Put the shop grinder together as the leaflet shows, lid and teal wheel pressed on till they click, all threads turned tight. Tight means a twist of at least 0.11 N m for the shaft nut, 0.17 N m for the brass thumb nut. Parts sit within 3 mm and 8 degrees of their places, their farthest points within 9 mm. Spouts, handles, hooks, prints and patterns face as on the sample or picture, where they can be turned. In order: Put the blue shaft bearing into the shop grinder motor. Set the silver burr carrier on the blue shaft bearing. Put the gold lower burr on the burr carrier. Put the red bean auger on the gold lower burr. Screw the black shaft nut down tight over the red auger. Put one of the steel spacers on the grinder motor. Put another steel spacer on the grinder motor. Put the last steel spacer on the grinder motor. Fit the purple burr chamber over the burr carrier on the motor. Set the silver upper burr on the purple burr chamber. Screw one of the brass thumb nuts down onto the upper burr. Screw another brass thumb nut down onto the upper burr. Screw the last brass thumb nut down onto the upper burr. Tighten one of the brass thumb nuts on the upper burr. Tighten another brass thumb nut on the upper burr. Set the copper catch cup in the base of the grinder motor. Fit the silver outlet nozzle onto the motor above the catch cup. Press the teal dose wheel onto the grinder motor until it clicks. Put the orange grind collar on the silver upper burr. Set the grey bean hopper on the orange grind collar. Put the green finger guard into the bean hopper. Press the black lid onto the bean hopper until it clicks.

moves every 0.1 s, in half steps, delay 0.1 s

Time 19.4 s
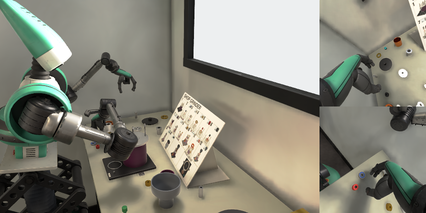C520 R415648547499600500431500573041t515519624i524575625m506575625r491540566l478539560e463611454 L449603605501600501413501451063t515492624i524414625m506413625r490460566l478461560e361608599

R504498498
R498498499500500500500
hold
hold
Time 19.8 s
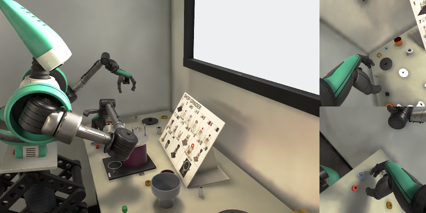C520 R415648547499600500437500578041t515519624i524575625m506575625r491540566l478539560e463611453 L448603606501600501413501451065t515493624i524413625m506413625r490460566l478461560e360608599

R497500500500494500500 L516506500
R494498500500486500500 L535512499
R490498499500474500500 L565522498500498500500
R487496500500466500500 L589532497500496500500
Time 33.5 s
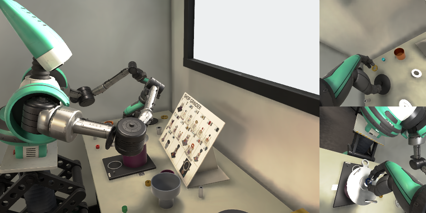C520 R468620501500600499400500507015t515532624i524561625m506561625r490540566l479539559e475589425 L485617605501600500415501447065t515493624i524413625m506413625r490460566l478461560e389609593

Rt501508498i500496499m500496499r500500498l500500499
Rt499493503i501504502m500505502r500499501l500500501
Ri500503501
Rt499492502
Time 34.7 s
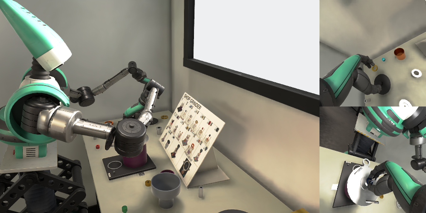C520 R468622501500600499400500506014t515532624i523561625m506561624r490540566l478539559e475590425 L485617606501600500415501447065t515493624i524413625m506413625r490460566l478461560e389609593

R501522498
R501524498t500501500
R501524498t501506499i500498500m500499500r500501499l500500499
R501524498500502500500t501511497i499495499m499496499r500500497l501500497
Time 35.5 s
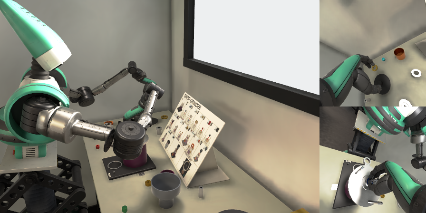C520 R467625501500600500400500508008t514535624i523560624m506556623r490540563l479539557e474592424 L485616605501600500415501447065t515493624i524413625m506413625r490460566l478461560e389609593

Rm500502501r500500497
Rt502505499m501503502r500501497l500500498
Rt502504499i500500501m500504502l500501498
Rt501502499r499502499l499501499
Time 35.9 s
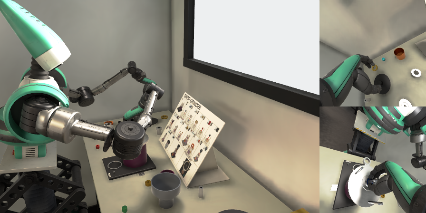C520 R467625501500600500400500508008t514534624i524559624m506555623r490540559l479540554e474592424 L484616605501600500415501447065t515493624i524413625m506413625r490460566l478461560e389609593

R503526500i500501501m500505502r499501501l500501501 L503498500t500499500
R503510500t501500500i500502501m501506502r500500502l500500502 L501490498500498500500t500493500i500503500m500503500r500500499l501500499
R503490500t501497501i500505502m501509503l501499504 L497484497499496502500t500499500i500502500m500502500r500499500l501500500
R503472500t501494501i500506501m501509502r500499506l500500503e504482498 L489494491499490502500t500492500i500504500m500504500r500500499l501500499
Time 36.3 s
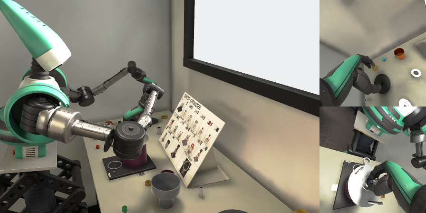C520 R467625501500600499400500508010t514534624i524560624m506558623r490541560l478541554e474592424 L484615605501600500415501447060t515490624i524414625m506414625r490460566l479461560e389609593

R501454498i500505501l500500503 L477514483500484500500t500502500i500501500m501500500r500500501l500500501
R500438497l500500502 L461544475500476500500l499500500
R504430493500504500500t500498500i500502500m500502500r500500502e507462498 L452568470500470500500i500499500l500500501
R514442483500510500500t500496500i500504500m500504501e504464483 L451582465500464500500l501500500
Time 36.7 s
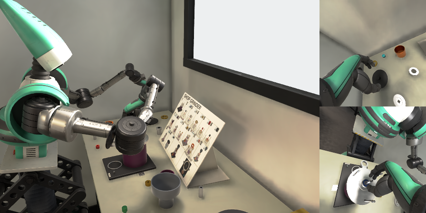C520 R468615501500600499400500509023t515528624i524566626m507565625r490540565l478540558e475588425 L479620601501600500423501436059t515490624i524416625m507415625r490460566l478461560e386612593

R526464467500516500500l500499501e499476465 L449584464500464500500l501500500
R541490446502522501500e490494441 L452580464500466503500
R553508429502530501500e483502425 L455572467500470503500
R561522420500536500500l501500501e477506417 L464562472499474502500
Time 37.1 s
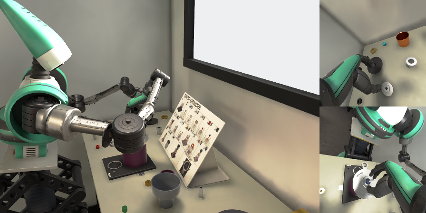C520 R474609493500600500402500521030t515525624i524569626m507569626r490540566l478539559e475583418 L469637595501600500441501419060t515491624i524416625m507415625r490460566l479461560e376620590

R562530416498536499500e471504417 L472552481500480500500
R565532416498536499500 L482538490500488500500
R565532416500536500500 L490526494500494500500
R562532419500536500500 L494514495
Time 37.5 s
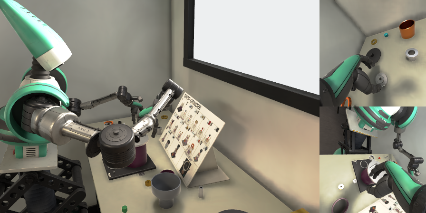C520 R487615476500600499411500546030t515524624i524569626m507569626r490540566l479539560e470584401 L464647591501600500452501413060t515491624i524416625m507415625r490460566l479461560e371624587

R557530425500534500500 L498504499502498501500
R546528437498528499500 L500500500
R537526450498522499500
R524522466500514500500
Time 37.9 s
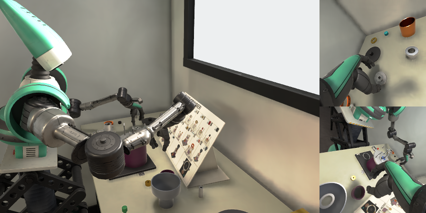C520 R498621461500600499423500564030t515524624i524569626m507569626r490540566l479539560e463584391 L463648590501600501453501412060t515491624i524416625m507415625r490460566l479461560e371625586

R514516480500508500500
R505510491500504500500
R503504497
hold
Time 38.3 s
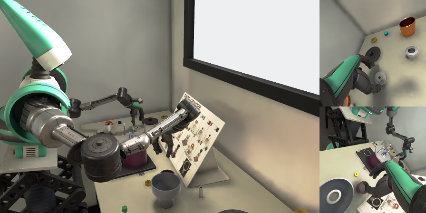C520 R501624457499600500427500569030t515524624i524569626m507569626r490540566l479539560e461585388 L463648590500600501453501412060t515491624i524416625m507415625r490460566l479461560e371625586

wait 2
L500502500500498500500
L497506500500490500500
L496508499497482500500
L497510497497478500500
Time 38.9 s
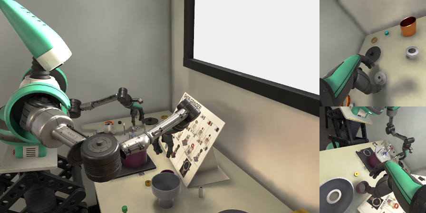C520 R501624457499600499427500569030t515524624i524569626m507569626r490540566l479539560e461585388 L463648591500600501455501411060t515491624i524416625m507415625r490460566l479461560e371625586

L498510499500478500500
L498512499502484501500
L499512502
L500512500
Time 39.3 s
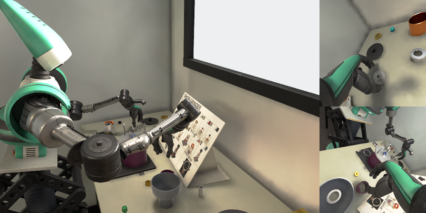C520 R501624457499600499427500569030t515524624i524569626m507569626r490540566l479539560e461585388 L463651590500600500468500405060t515491624i524416625m507415625r490460566l479461560e374627583

L500512500
L500512500
L500512500
L498512499
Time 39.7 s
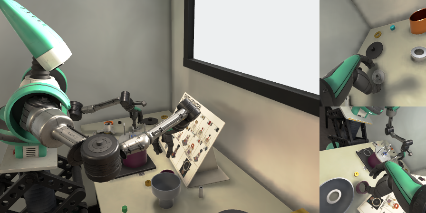C520 R501624457499600499427500569030t515524624i524569626m507569626r490540566l479539560e461585388 L463653590500600500469500405060t515491624i524416625m507415625r490460566l479461560e374628582

L498512499
L500512500
L500512500
L500512500
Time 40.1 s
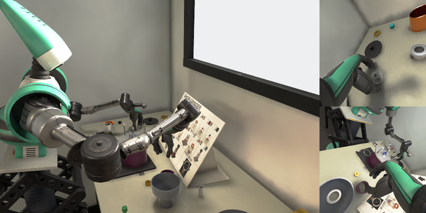C520 R501624457499600499427500569030t515524624i524569626m507569626r490540566l479539560e461585388 L463656590500600500469500405060t515491624i524416625m507415625r490460566l479461560e373628582

L500512500
L500510500
L500510500
L500510500
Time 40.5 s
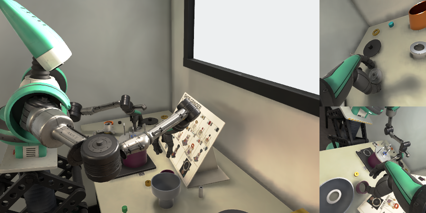C520 R501624457499600499427500569030t515524624i524569626m507569626r490540566l479539560e461585388 L463658590500600500469500405060t515491624i524416625m507415625r490460566l479461560e372629581

L500508500
L500498500
hold
L500500500m499500501
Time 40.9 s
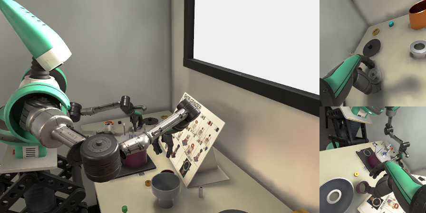C520 R501624457499600500427500569030t515524624i524569626m507569626r490540566l479539560e461585388 L463659590500600500469500405060t515491624i524416625m507415625r490460566l479461560e372629581

hold
hold
hold
Lt500496500i500504500m500504500
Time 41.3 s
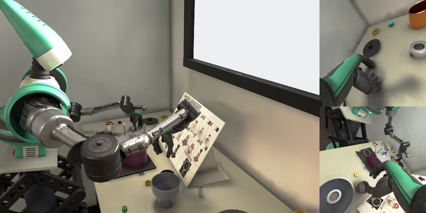C520 R501624457499600499427500569030t515524624i524569626m507569626r490540566l479539560e461585388 L463659590500600501469501405061t515491624i524416625m506415626r490460566l479461560e372629581

Lt500495500i500505500m500505500
Li500505500m500505500
Lt500496500i500505500m500505500
L498500499498500499500t500496500i500505500m500505500
Lt500496500i500505500m500506500
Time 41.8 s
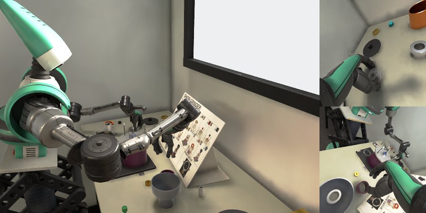C520 R501624457499600499427500569030t515524624i524569626m507569626r490540566l479539560e461585388 L463659590500600501469501405051t515486624i524421625m506419626r490460566l479461560e372629581

Lt500496500i500502500m500505500
Lt500501500i500499500m500505500
L500502500t500499500i500501500m500501500
Lt500494499i500504499m500503499r500500499l500500499
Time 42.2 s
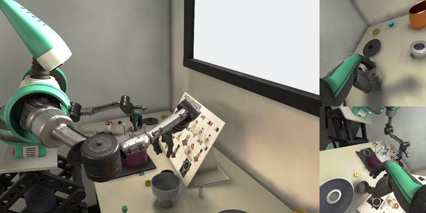C520 R501624457499600499427500569030t515524624i524569626m507569626r490540566l479539560e461585388 L463659590501600500468500405046t515485625i524423626m506424626r490460566l479461560e372629581

L500502500t501487498i499507499m500504498r500500497l500500497
Lt501485498i499507499m500506498
Lt501487498r500500497l501500497
Lt501487498i499507499m500506499r500500497l501499497
Lr500500497
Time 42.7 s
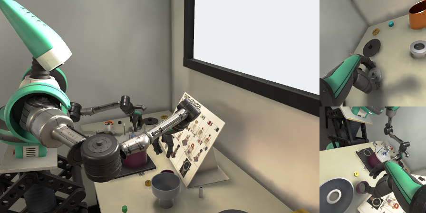C520 R501624457499600499427500569030t515524624i524569626m507569626r490540566l479539560e461585388 L463659590501600500468500405044t515483624i524425625m506425625r490460563l479461557e372629581

Lr500500497l500500498
Lr500500497l500500498
hold
Lr500499497l500499498
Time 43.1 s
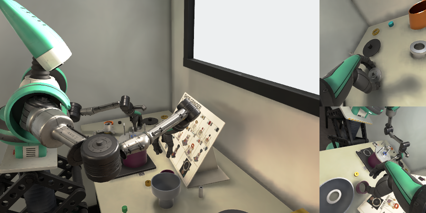C520 R501624457499600499427500569030t515524624i524569626m507569626r490540566l479539560e461585388 L463659590501600500468500405044t515483624i523425625m506425625r490460560l479460554e372629581

L500496500
L500480494500504500500
L500464487500510500500t500487498r499499499l500499499
L502456476500520500500
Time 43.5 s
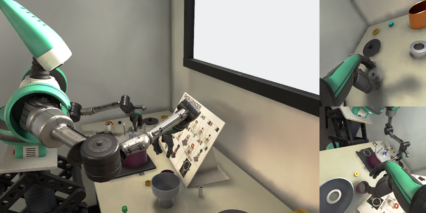C520 R501624457499600499427500569030t515524624i524569626m507569626r490540566l479539560e461585388 L463658590500600500468500405044t515483624i523425625m506425625r491459557l479459552e372629581

L502456464500530500500
L501462456500536500500r500498499
L502466452500538500500
L503470450499540502500
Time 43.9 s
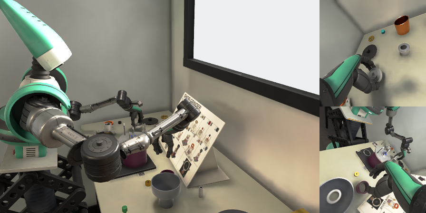C520 R501624457499600499427500569030t515524624i524569626m507569626r490540566l479539560e461585388 L463649583500600500451500413044t515483624i523425625m506425625r490458556l478459551e372627583

L502470452500540500500
L502470452498540499500
L502470452498540499500
L502468452500540500500
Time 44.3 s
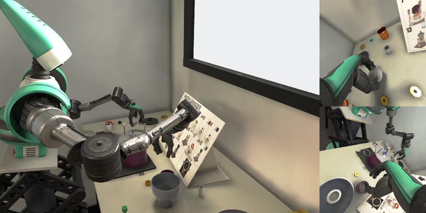C520 R501624457499600499427500569030t515524624i524569626m507569626r490540566l479539560e461585388 L464644573500600500428500430044t515483624i523425625m506425625r490457556l478459551e371626585

L502468452500538500500e508488512
L502468452499538502500
L502470452499540502500
L502470452498540499500
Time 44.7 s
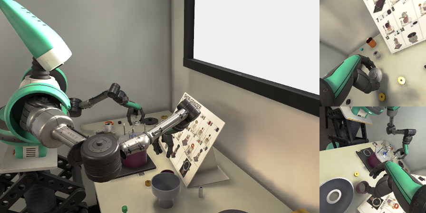C520 R501624457499600499427500569030t515524624i524569626m507569626r490540566l479539560e461585388 L464637563500600500412500452044t515483624i523425625m506425625r490457556l478459551e373623587

L502470452498540499500
L502468452498538499500
L502468452500538500500
L503468450500538500500
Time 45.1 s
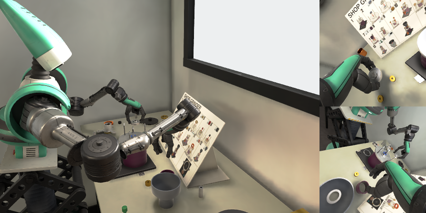C520 R501624457499600499427500569030t515524624i524569626m507569626r490540566l479539560e461585388 L465631553500600500402500479044t515483624i523425625m506425625r490457556l478459551e376622588

L503470450499540502500
L502470452497540500500
L502470452498540499500
L502468452498538499500
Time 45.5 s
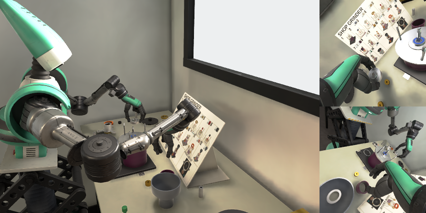C520 R501624457499600499427500569030t515524624i524569626m507569626r490540566l479539560e461585388 L465625543499600500400499507044t515483624i523425625m506425625r490457556l478459551e382621587

L502470452500538500500
L502470452500540500500
L502470452500540500500
L502468452500538500500
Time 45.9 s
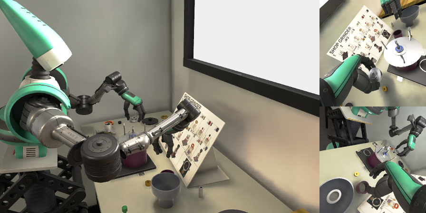C520 R501624457499600499427500569030t515524624i524569626m507569626r490540566l479539560e461585388 L466619533500600500406500534044t515483624i523425625m506425625r490457556l478459551e390619585

L502468452498538499500
L502470452499540502500
L502470452499540502500
L502470452500538500500
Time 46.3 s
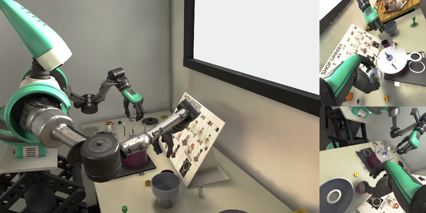C520 R501624457499600499427500569030t515524624i524569626m507569626r490540566l479539560e461585388 L467613523500600500419500559044t515483624i523425625m506425625r490457556l478459551e399617582

L502474452498538499500
L502480452498540499500
L502486452500540500500
L501492453500538500500
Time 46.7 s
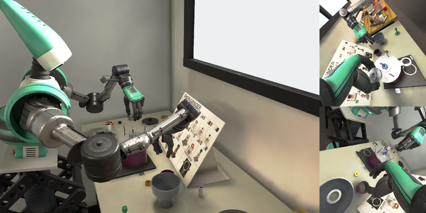C520 R501624457499600499427500569030t515524624i524569626m507569626r490540566l479539560e461585388 L467608513500600500438500579044t515483624i523425625m506425625r490457556l478459551e408614577

L501500456500534500500
L501508462498530499500
L502512470498524499500
L501512480500516500500
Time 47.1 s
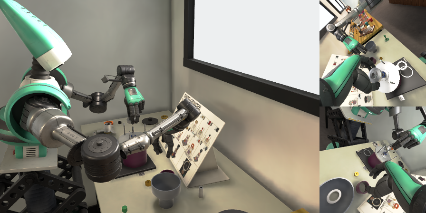C520 R501624457499600499427500569030t515524624i524569626m507569626r490540566l479539560e461585388 L468608504500600500460499592044t515483624i523425625m506425625r490457556l478459551e413612571

L500510487500510500500
hold
hold
L498498499500502500500
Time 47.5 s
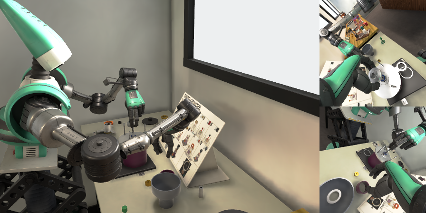C520 R501624457499600499427500569030t515524624i524569626m507569626r490540566l479539560e461585388 L468610501500600500468500595044t515483624i523425625m506425625r490457556l478459551e414612569

hold
hold
Lt502487498i500507499
hold
